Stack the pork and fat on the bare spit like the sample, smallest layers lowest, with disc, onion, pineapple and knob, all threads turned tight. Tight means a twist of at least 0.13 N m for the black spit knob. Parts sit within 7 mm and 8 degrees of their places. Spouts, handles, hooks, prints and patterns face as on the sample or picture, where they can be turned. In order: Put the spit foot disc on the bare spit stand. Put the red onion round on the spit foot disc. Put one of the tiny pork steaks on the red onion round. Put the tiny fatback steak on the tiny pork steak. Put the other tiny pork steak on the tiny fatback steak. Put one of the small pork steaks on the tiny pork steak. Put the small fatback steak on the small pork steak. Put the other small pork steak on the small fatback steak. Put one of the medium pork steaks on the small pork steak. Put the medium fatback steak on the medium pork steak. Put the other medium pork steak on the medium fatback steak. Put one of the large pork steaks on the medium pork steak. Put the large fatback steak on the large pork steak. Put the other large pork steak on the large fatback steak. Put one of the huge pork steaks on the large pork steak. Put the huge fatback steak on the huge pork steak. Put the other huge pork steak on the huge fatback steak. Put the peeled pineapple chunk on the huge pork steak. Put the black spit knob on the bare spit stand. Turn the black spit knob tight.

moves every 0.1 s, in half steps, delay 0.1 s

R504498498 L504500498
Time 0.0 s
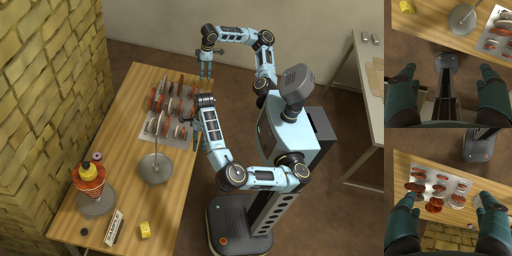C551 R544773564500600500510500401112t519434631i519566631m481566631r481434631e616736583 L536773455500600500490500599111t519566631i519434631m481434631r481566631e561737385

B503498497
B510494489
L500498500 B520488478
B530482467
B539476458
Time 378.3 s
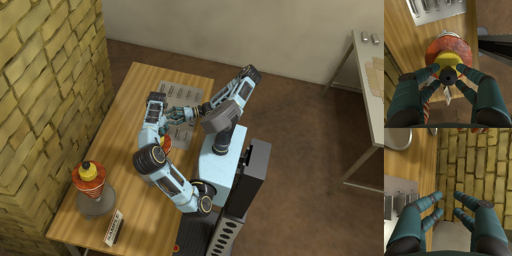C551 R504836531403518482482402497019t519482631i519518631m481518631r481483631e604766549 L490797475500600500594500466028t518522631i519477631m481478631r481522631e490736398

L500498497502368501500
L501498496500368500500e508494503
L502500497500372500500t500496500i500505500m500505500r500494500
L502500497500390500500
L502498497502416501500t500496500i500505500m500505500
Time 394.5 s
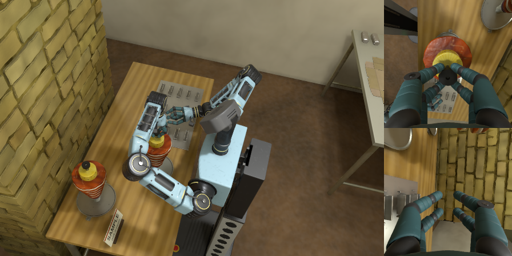C551 R504836531403518482482402497019t519482631i519518631m481518631r481483631e604766549 L490797475499600500400499508010t519512631i519486631m481488631r481513631e477755400

L501498498500552500500e499506504
L502498497500552500500
L501498496500552500500
L501498496500552500500
L501498496500552500500
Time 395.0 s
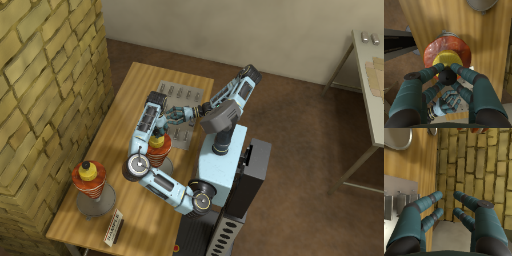C551 R504836531403518482482402497019t519482631i519518631m481518631r481483631e604766549 L490797475500600500413500549010t519512631i519486631m481488631r481513631e476757401

L501498496500552500500
L501498496500552500500e499504504
L500498497500552500500t500491496i500513495m500512495r500488495
L501498496502552501500i500515494m500514494r500487494
L501498496502552501500t500490495i500517493m500515493r500485493
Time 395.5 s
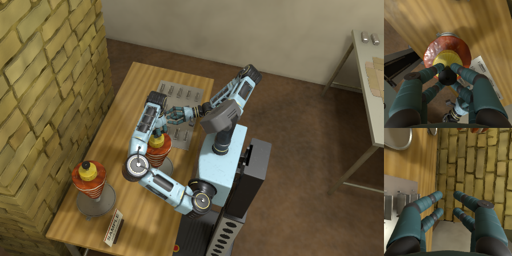C551 R504836531403518482482402497019t519482631i519518631m481518631r481483631e604766550 L490797475500600500436500576009t519512631i519486631m481488631r481512631e475758401

L501498496500552500500
L500498497500552500500
L500498497500552500500
L500496497500552500500e500502503
L500496497500552500500
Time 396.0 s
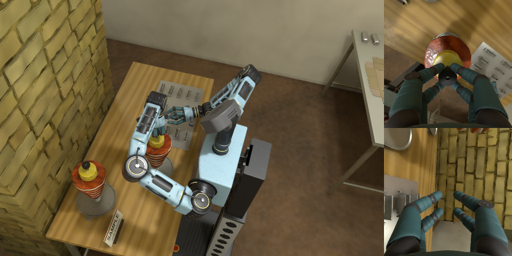C551 R504836531403518482482402497019t519482631i519518631m481518631r481483631e604766550 L490797475500600500470500595009t519511630i519486631m481488631r481512630e475761402

L500498497500552500500
L500498497502550501500
L500498497502538501500
hold
hold
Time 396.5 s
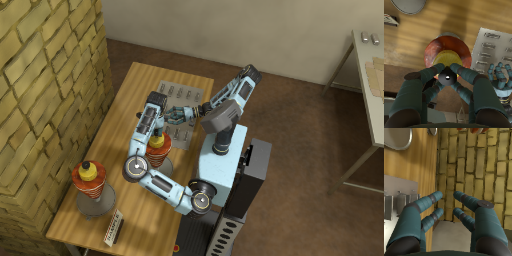C551 R504836531403518482482402497019t519482631i519518631m481518631r481483631e604766550 L490797475500600500505500600009t519511630i519486631m481488631r481512630e474762402

L500496497
hold
Lt499492497i500514494m500513494r500487494
Lt500497499i500506498m500505498r500495498
Lt500501500i500499500m500499500r500501500
Lt500503500i500497500m500497500r500503500
Lt500504500i500496500m500496500r500504500
Lt500509500i500492500m500490500r500509500
Lm500489500
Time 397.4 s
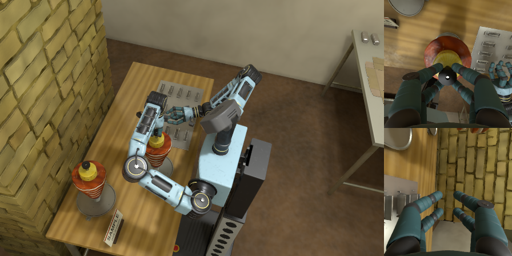C551 R504836531403518482482402497019t519482631i519518631m481518631r481483631e604766550 L490797475500600500506500600015t519515631i519483631m481486631r481515631e474762403

Li500496500r500505500
Li500499500m500498500
L502500497500486500500
L502500497500466500500
L502500497500436500500m500501500e504486498
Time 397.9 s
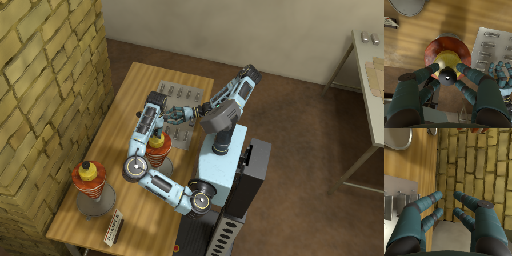C551 R504836531403518482482402497019t519482631i519518631m481518631r481483631e604766550 L490797475500600500504500600029t519522631i519477631m481476631r481522631e474762402

L502498497500410500500
L502498497500392500500
L501498498500386500500t499500500e507482497
L500498497500384500500
L501500496500384500500
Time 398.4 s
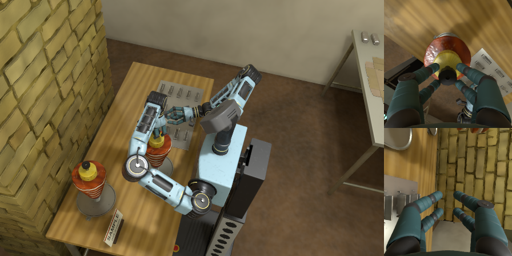C551 R504836531403518482482402497019t519482631i519518631m481518631r481483631e604766550 L490797475499600500444500583029t519522631i519477631m481477631r481523631e475759402

L502498497503384500500e506480495
L502500497501384498500t500497500i500504500m500503500r500497500
L502498497500384500500t500496500i500505500m500505500r500496500e511476495
L502500497500388500500t500496500i500505500r500496500
L501498498500416500500t500496500i500505500m500505500r500496500
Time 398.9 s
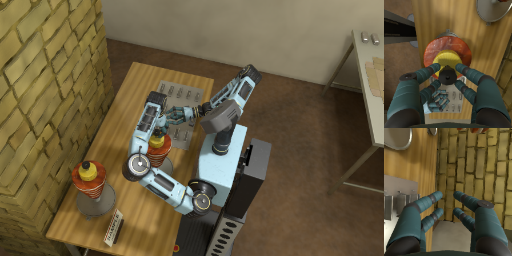C551 R504836531403518482482402497019t519482631i519518631m481518631r481483631e604766550 L490797475500600500401500510024t518520631i519480631m481479631r481521631e477755401

Lt500496500i500505500m500505500r500496500
L500498497500484500500t500496500i500505500m500505500r500496500
Lt501500500i500502500m500505500r500496500
Lt500501500i500500499m500500499r500496501
Lr500496501
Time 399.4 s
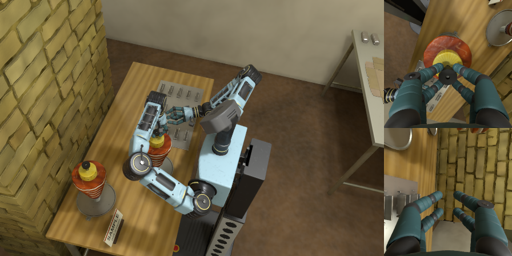C551 R504836531403518482482402497019t519482631i519518631m481518631r481483631e604766549 L490797475500600500404500474015t518516631i519484632m481485631r481515631e478753400

Lr500495500
L502500497500502500500t500499500i500502500m500502500r500498499
L502500497500518500500t500494498i500509497m500509497r500492496
L502500497500540500500t500491497i500515495m500515495r500487494e497504500
L502498497500554500500t500490496i500517493m500516493r500484492
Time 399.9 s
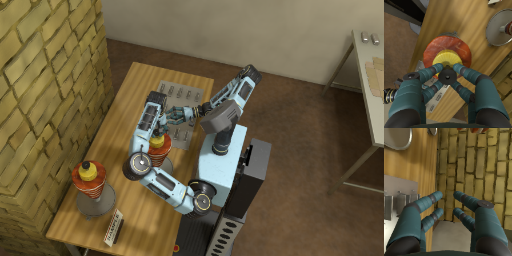C551 R504836531403518482482402497019t519482631i519518631m481518631r481483631e604766549 L490797475500600500403500476015t518516631i519484631m481485631r481512631e478753400

L502498497502558501500t500493497i500513495m500513495r500486494
L501498496500558500500t500495498i500510496m500509497r500490496
L501498496500558500500
L501498496500558500500t500494498i500512495m500511496r500488495
L501498496500556500500i500514494m500512495r500486494e499506502
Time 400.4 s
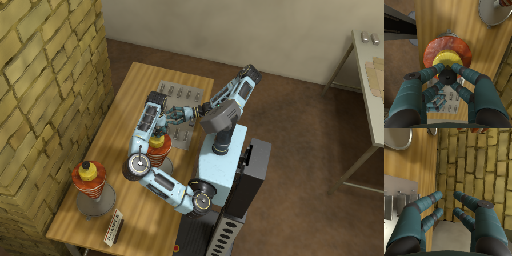C551 R504836531403518482482402497019t519482631i519518631m481518631r481483631e604766550 L490797475500600500401500517012t519514630i519486631m481487630r481511631e476756401

L501498496500556500500t499494497i500516493m500512494r500484492
L501498496500556500500t499495498i500517493m500511495r500482492
L501498496500484500500i500518492m500509496r500482491
Li500519492m500506497r500484492
Lt498495498i500516494m500508496r500487494
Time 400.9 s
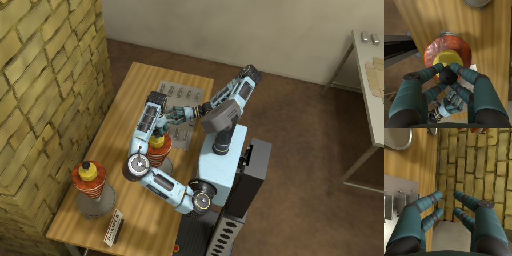C551 R504836531403518482482402497019t519482631i519518631m481518631r481483631e604766549 L490797475500600500412500548009t520511629i519485631m481492629r481510630e476757401

Li500514494m500510494r500490495
L499498494
L499498494502504501500
L499498494502514501500
L499498494502524501500
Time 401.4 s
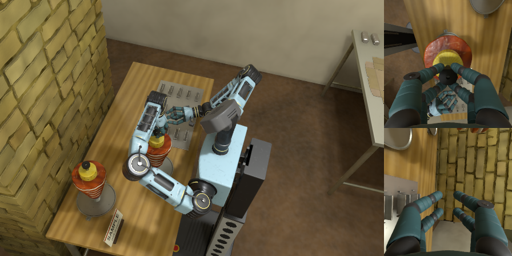C551 R504836531403518482482402497019t519482631i519518631m481518631r481483631e604766550 L490798475500600499407500536010t520512629i519486630m481491629r481508629e476757401

L499498494501530498500
L499498494501532498500
L499498494501534498500i500516494m500509496
L501500496500498500500
Lr500487494
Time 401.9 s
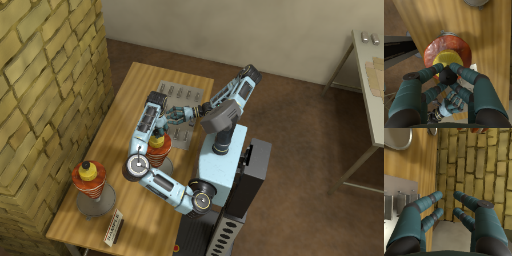C551 R504836531403518482482402497019t519482631i519518631m481518631r481483631e604766549 L490798475500600500416500554009t520510629i519484631m481493628r481510630e475759402

Lt498495498i500518493m500509496r500485493
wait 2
Lt499495498i500515495m500508497r500488495
Lt499498499i500506498m500503498r500495498
Lt500501500i500499500m500499500r500501500
Lt500503500i500497500m500497500r500503500
Lt499505500i500496500m500495500r500504500
Lt499513501i500490499m500485501r500514500
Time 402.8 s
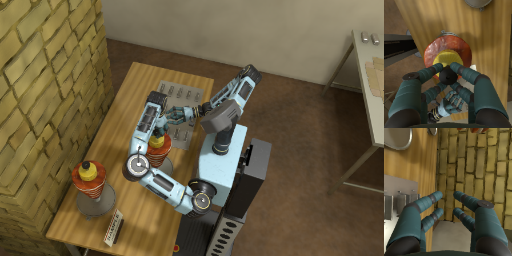C551 R504836531403518482482402497019t519482631i519518631m481518631r481483631e604766550 L490798475500600499413500549012t521511629i519483631m481492629r481511630e476759402

Lt498516502i500490500m500481502r500517501
Lt498514502i500495500m500483502r500518501
Lt498504501m500493501r500507500
Lt499499500m500499501r500500501
Lt500497500
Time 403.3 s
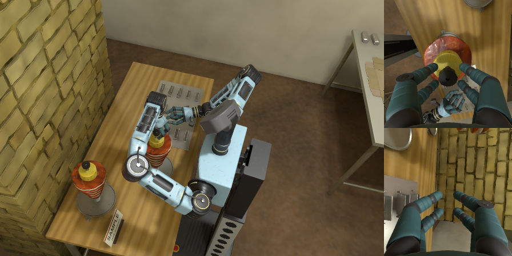C551 R504836531403518482482402497019t519482631i519518631m481518631r481483631e604766549 L490798475500600500413500549037t519527631i519474631m481473630r481528630e476759402

hold
hold
hold
L501488498
L502476497t500507500i500494500m500494500r500506499
L502456497t500518500i500482500m500482500r500517499
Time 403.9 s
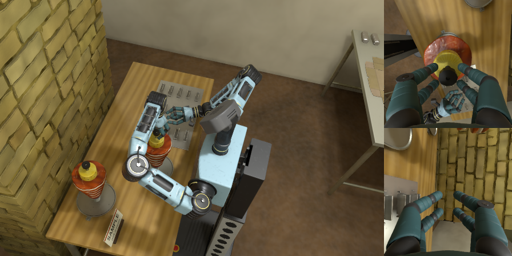C551 R504836531403518482482402497019t519482631i519518631m481518631r481483631e604766549 L490797475500600500413500549034t519525631i519475631m481475631r481526631e476758402

L502442494r500516500e514468500
L500436476i500488500e516454482
L496438453m500495500e509454460
L493446427e503456433
L492454408e500462417
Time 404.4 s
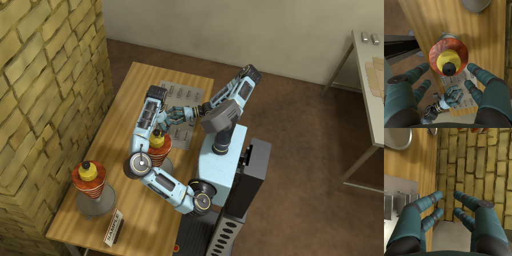C551 R504836531403518482482402497019t519482631i519518631m481518631r481483631e604766550 L490786472500600500413500549068t519543631i519458631m481458631r481542631e478751399

L491462395e497474404
L490470390e501480398
L490476390e505484396
L489482394e509490401
L493486407
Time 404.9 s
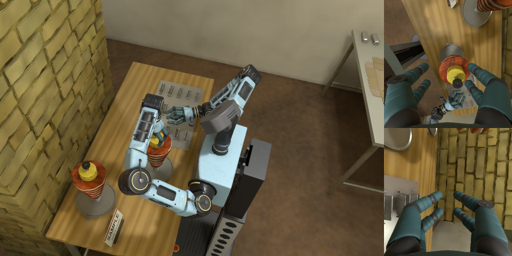C551 R504836531403518482482402497019t519482631i519518631m481518631r481483631e604766549 L488778451500600501413499549069t519543631i519457631m481457631r481542631e478745378

L494490422
L496496450
hold
L500500493
hold
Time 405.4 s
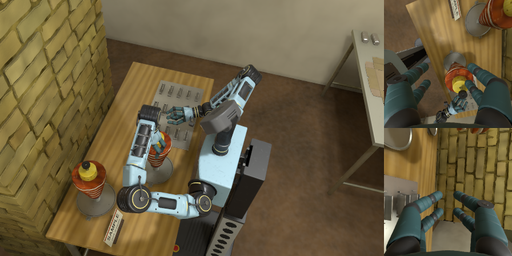C551 R504836531403518482482402497019t519482631i519518631m481518631r481483631e604766550 L486776437500600500413500549069t519543631i519457631m481457631r481542631e479746365

hold
hold
hold
hold
hold
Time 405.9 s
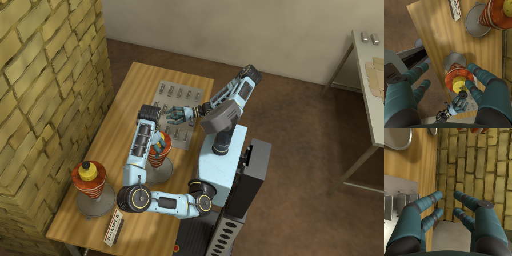C551 R504836531403518482482402497019t519482631i519518631m481518631r481483631e604766550 L486776437500600500413500549069t519543631i519457631m481457631r481542631e479746365

hold
hold
hold
hold
hold
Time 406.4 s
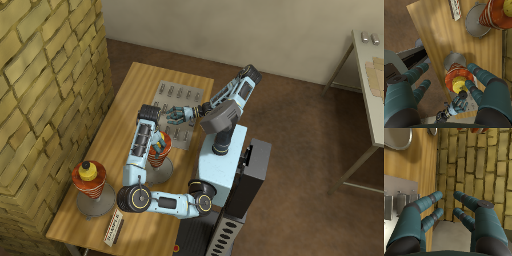C551 R504836531403518482482402497019t519482631i519518631m481518631r481483631e604766550 L486776437500600500413500549069t519543631i519457631m481457631r481542631e479746365

done
